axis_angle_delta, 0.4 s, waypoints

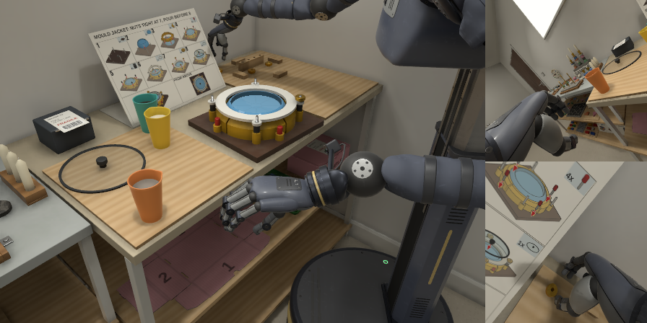R 611 -606 882, 0 0 -100, 84 -54 0, 40, tips 15 19 124, 23 74 125, 7 74 125, -10 40 66, -21 39 60. L 374 354 916, 50 7 -86, -86 -11 -50, 44, tips 15 -18 124, 21 -76 125, 4 -77 125, -12 -77 121, -27 -78 109. Base. Camera 302 863 1396, 12 -82 -56, -99 -14 -1

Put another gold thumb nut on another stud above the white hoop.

right position: -0.1 0.1 -3.6; rotation: 0.43 -0.10 0.90 0.1; gripper: 3.9; thumb: 0.0 0.2 0.0; index: 0.0 -0.1 0.0; middle: 0.0 -0.2 0.0; ring: 0.0 0.0 -0.1; little: 0.0 0.0 0.0
left gripper: 4.4; thumb: 0.0 0.0 0.0; index: 0.0 0.0 0.0; middle: 0.0 0.0 0.0; ring: 0.0 0.0 0.0; little: 0.0 0.0 0.0
base: 0.0 0.0 0.0
